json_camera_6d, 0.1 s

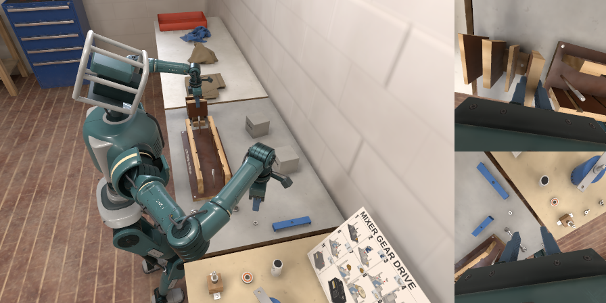R 98 165 962, 0 74 67, -20 66 -72, 42. L -168 -269 1653, 0 73 68, 23 66 -71, 17. Base. Camera 1065, 1 -74 -68
{"right": {"position": [0.098, 0.165, 0.962], "rotation": [0.980, 0.135, -0.146, -0.199, 0.660, -0.724], "gripper": 0.042}, "left": {"position": [-0.168, -0.269, 1.653], "rotation": [0.974, -0.155, 0.164, 0.226, 0.663, -0.714], "gripper": 0.017}, "base": [0.000, 0.000, 0.000]}

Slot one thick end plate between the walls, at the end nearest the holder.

{"right": {"position": [0.098, 0.165, 0.962], "rotation": [0.980, 0.135, -0.146, -0.199, 0.660, -0.724], "gripper": 0.042}, "left": {"position": [-0.167, -0.284, 1.630], "rotation": [0.974, -0.153, 0.167, 0.226, 0.662, -0.714], "gripper": 0.000}, "base": [0.000, 0.000, 0.000]}
